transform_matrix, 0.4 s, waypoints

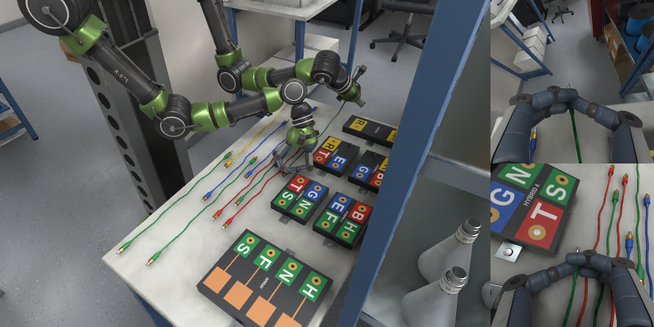R 530 12 4, -3 -63 -78, -89 -33 30, 0, tips 0 -4 125, 12 0 126, -12 15 130. L 534 408 58, -16 75 -64, 92 -11 -37, 0, tips 0 7 128, 12 -2 128, -12 -12 131. Base. Camera 878 -567 689, -48 55 -69, 79 61 -7
right matrix: 0.448 -0.894 -0.025 0.530 -0.702 -0.334 -0.629 0.012 0.554 0.299 -0.777 0.004; gripper: 0.000; thumb: 0.000 -0.004 0.125; index: 0.012 0.000 0.126; middle: -0.012 0.015 0.130
left matrix: 0.346 0.924 -0.162 0.534 0.651 -0.112 0.751 0.408 0.676 -0.365 -0.640 0.058; gripper: 0.000; thumb: 0.000 0.007 0.128; index: 0.012 -0.002 0.128; middle: -0.012 -0.012 0.131
base: 0.000 0.000 0.000

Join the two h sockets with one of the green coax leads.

right matrix: 0.325 -0.945 -0.033 0.533 -0.788 -0.252 -0.561 0.007 0.522 0.208 -0.827 0.050; thumb: 0.000 0.005 0.121; index: 0.012 -0.004 0.124; middle: -0.012 -0.001 0.122
left matrix: 0.235 0.955 -0.179 0.543 0.742 -0.057 0.668 0.390 0.628 -0.290 -0.722 0.116; thumb: 0.000 0.002 0.127; index: 0.012 0.000 0.127; middle: -0.012 0.002 0.120
